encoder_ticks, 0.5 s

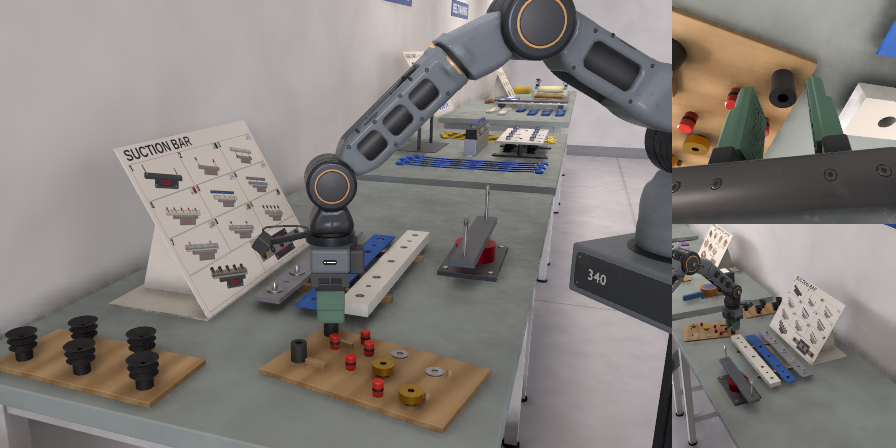R joints 20 53 82 0 46 6, 564 -178 49, 0 0 -100, -43 -90 0, 36. Torso joints 541. Base. Camera 927 611 416, -41 -87 -27, -91 42 0
2270,2646,2978,2050,2571,2115,36,541,0,0,2048

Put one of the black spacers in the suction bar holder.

2270,2666,2974,2051,2555,2114,0,541,0,0,2048
